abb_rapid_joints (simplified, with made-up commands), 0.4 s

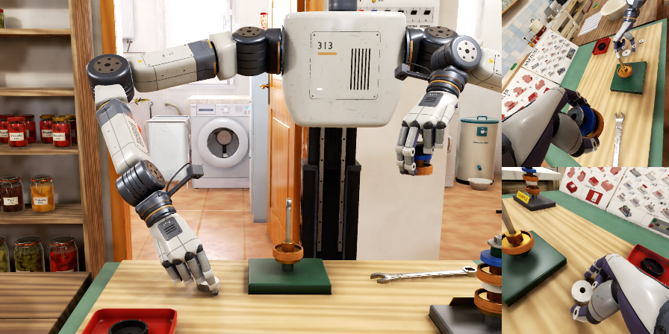R joints 62 69 -99 95 122 -21 -23, 483 -282 27, -17 39 -90, 91 41 0, 38, tips 15 11 124, 15 83 125, 6 44 75, -10 40 66, -22 39 59. L joints 59 53 -60 138 58 -77 38, 408 106 235, 0 0 -100, -76 66 0, 51, tips 15 -13 124, 25 -79 126, 6 -79 126, -10 -43 56, -22 -42 51. Torso joints 728. Base. Camera 1378 -158 423, -98 -5 -20, -5 100 0
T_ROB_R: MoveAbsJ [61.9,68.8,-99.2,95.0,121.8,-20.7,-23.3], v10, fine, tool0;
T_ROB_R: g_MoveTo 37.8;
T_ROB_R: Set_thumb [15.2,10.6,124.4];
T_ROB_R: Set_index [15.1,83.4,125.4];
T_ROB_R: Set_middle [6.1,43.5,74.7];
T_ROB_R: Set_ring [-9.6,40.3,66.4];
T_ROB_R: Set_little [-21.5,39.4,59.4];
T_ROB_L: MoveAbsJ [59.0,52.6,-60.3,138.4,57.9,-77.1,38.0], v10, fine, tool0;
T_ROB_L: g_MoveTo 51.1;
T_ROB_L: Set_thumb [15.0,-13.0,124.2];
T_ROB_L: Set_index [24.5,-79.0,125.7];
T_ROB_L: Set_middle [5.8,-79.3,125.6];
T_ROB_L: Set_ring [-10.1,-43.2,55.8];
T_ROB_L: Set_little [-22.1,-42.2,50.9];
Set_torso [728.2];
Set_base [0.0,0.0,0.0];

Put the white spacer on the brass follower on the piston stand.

T_ROB_R: MoveAbsJ [61.9,68.9,-99.2,95.0,121.9,-20.7,-23.4], v10, fine, tool0;
T_ROB_R: g_MoveTo 28.1;
T_ROB_R: Set_thumb [15.4,17.1,124.4];
T_ROB_R: Set_index [15.1,74.5,125.4];
T_ROB_R: Set_middle [6.1,43.6,74.8];
T_ROB_R: Set_ring [-9.6,40.4,66.6];
T_ROB_R: Set_little [-21.3,39.7,59.4];
T_ROB_L: MoveAbsJ [59.1,52.5,-60.2,138.5,58.0,-77.2,38.1], v10, fine, tool0;
T_ROB_L: g_MoveTo 36.5;
T_ROB_L: Set_thumb [16.4,-31.1,121.3];
T_ROB_L: Set_index [23.6,-70.1,124.7];
T_ROB_L: Set_middle [6.0,-70.2,123.6];
T_ROB_L: Set_ring [-10.2,-43.5,55.7];
T_ROB_L: Set_little [-21.8,-42.2,50.8];
Set_base [0.0,0.1,0.0];
